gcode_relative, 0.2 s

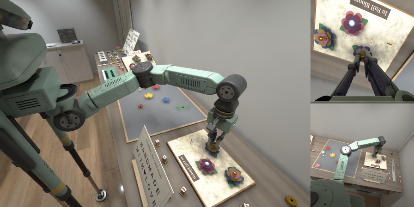R 748 -300 937, 0 0 -100, -34 94 0, 11. Base. Camera 397 -567 1406, 29 76 -58, 92 -38 -4

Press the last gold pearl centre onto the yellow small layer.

G91 G1 X0.0 Y0.1 Z-1.7 A0.0 B0.0 C0.0 S0.0
